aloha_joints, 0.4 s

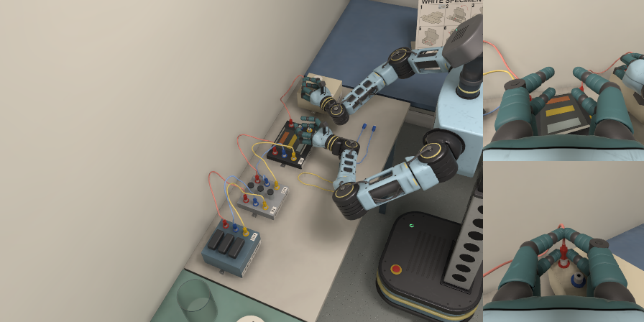R joints 62 18 -94 72 -22 -91 -160, 663 -185 130, 84 -54 0, -54 -84 0, 0, tips 19 -3 130, 19 6 132, -19 11 130, -19 -10 130. L joints 60 36 -99 103 -41 -60 -159, 589 47 139, 96 -27 -1, -27 -96 0, 26, tips 19 21 131, 19 -21 131, -19 -21 131, -19 21 131. Torso joints 684. Base. Camera 1 1263 1615, 38 -51 -77, -88 -45 -13
[1.055, 0.624, -1.719, 1.806, -0.707, -1.054, -2.782, 0.23, 0.019, 0.021, 0.131, 0.019, -0.021, 0.131, -0.019, -0.021, 0.131, -0.019, 0.021, 0.131, 1.086, 0.311, -1.647, 1.249, -0.376, -1.593, -2.792, 0.00, 0.019, -0.003, 0.130, 0.019, 0.006, 0.132, -0.019, 0.011, 0.130, -0.019, -0.010, 0.130, 0.684, 0.000, 0.000, 0.000]

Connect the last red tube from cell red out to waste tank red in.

[1.056, 0.621, -1.718, 1.798, -0.704, -1.049, -2.780, 0.23, 0.019, 0.021, 0.131, 0.019, -0.020, 0.131, -0.019, -0.020, 0.131, -0.019, 0.020, 0.131, 1.064, 0.284, -1.654, 1.188, -0.380, -1.567, -2.764, 0.00, 0.019, 0.027, 0.107, 0.019, -0.039, 0.090, -0.019, -0.031, 0.095, -0.019, 0.030, 0.095, 0.683, 0.000, 0.000, 0.000]
